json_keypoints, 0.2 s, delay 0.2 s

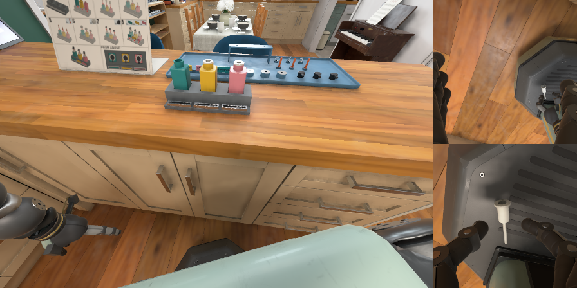R 46 142 337, 2 -4 -100, 38 -93 4, 38, tips 0 -29 145, 23 102 130, 0 27 147, -23 103 129. L 298 362 639, 0 0 -100, 0 -100 0, 126, tips 0 76 145, 23 -74 147, 0 -74 147, -23 -74 147. Base. Camera 128 -15 1189, 65 -15 -75, -22 -98 0
{"right": {"points": [43.9, 146.6, 457.0, 34.8, 168.9, 335.9, 56.7, 115.1, 338.3], "thumb": [0.0, -28.8, 145.3], "index": [23.0, 102.3, 129.6], "middle": [0.0, 27.1, 146.9], "ring": [-23.0, 102.6, 129.1]}, "left": {"points": [298.0, 361.3, 759.3, 298.2, 288.5, 639.2, 298.2, 434.6, 639.5], "thumb": [0.0, 75.7, 144.9], "index": [23.0, -74.1, 146.5], "middle": [0.0, -74.1, 146.5], "ring": [-23.0, -74.1, 146.5]}, "base": [0.0, 0.0, 0.000]}

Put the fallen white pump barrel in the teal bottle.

{"right": {"points": [46.2, 146.4, 441.1, 36.1, 170.0, 320.3, 58.1, 115.7, 322.0], "thumb": [0.0, -29.5, 145.2], "index": [23.0, 102.3, 129.7], "middle": [0.0, 26.5, 146.8], "ring": [-23.0, 102.8, 129.4]}, "left": {"points": [298.0, 361.3, 758.7, 298.2, 288.5, 638.5, 298.2, 434.6, 638.9]}, "base": [0.0, -0.2, 0.000]}
